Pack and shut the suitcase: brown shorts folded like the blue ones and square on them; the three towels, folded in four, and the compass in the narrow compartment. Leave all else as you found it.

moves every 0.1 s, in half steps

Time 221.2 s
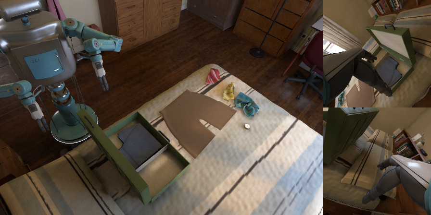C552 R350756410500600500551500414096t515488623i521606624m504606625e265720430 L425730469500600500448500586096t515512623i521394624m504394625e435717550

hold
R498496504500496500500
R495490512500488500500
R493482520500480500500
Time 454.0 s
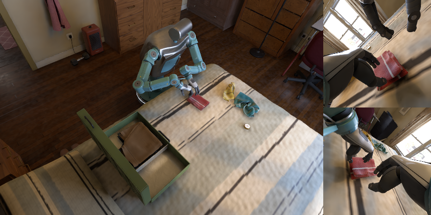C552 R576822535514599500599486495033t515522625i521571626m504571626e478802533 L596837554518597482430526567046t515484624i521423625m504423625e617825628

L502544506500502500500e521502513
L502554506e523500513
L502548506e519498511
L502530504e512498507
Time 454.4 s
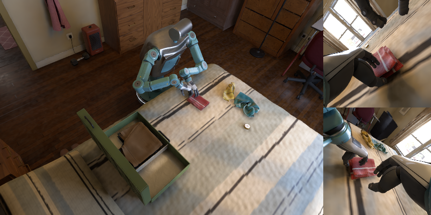C552 R576822535514599500599486495033t515522625i521571626m504571626e478802533 L596845555518597481431526567046t515484624i521423625m504423625e621825631

hold
L500502500
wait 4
L500502500
hold
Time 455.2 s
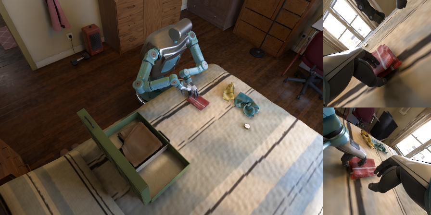C552 R576822535514599500599486495033t515522625i521571626m504571626e478802533 L597848556518597482431526567046t515484624i521423625m504423625e622825631

L502502500
L502502500
L500502500
L500502498m500499500
L500504498
Lm501499500
Lt501500500
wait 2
Lt501495500i500504500m500505500
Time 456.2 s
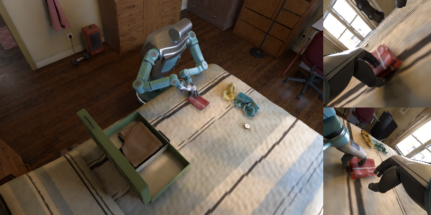C552 R576822535514599500599486495033t515522625i521571626m504571626e478802533 L597848555518597482431526567047t514484624i521423625m505422625e622825631

hold
Li500504500m499505500
Lt500496500i500504500m499505500
Lt500496500i500504500m500505500
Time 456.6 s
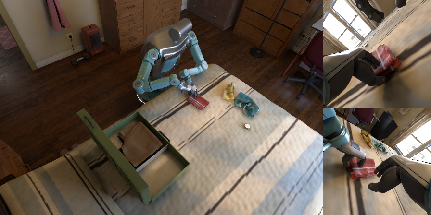C552 R576822535514599500599486495033t515522625i521571626m504571626e478802533 L597849555518597482431526567038t515479624i521427625m504427625e622825631

Lt500496500i500504500m500505500
Lt500496500i500504500m500506500
Lt500496500i500504500m500506500
Lt500496500i500505500m500506499
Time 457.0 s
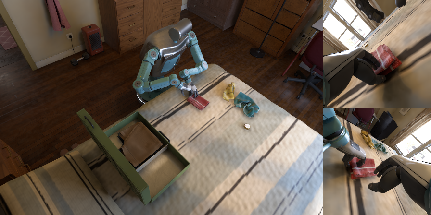C552 R576822535514599500599486495033t515522625i521571626m504571626e478802533 L597849555518597481431526567029t515475624i521430625m504431626e622825632

Lt500496500i500505500m500507499
Lt500496500i500505500m500507499
Lt500496500i500506500
L500504500t500496500i500506500m500506500
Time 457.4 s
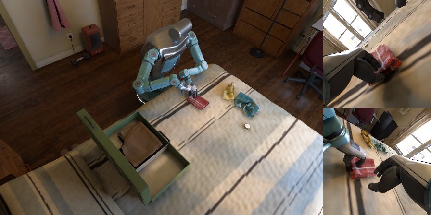C552 R576822535514599500599486495033t515522625i521571626m504571626e478802533 L597849555518597481431526567021t515471624i521434626m504436626e622825632

Lt500496500i500507500m500506500
Lt500495500i500508499m500507499
Lt500495500i500509499m500502499
Lt500494500
